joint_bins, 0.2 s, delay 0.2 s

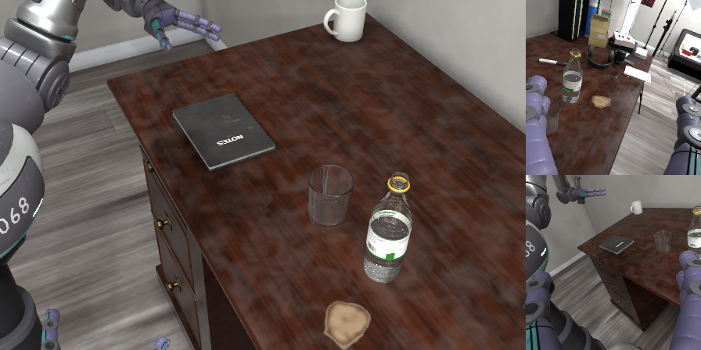R joints 140 51 21 107 30 -68 -18, 295 -118 362, -15 98 -12, 97 12 -23, 83, tips 0 -50 96, 8 49 97, -8 49 97. L joints 161 36 -92 119 -111 110 116, 162 389 349, 89 -43 -16, -40 -90 19, 83, tips 0 50 96, 8 -49 97, -8 -49 97. Torso joints 362. Camera 518 -360 829, -23 70 -68, 95 31 0

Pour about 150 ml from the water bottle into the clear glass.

128 128 128 128 128 128 128 255 128 128 128 128 128 128 128 128 128 123 127 142 136 141 116 125 232 128 121 130 128 134 130 128 134 130 128
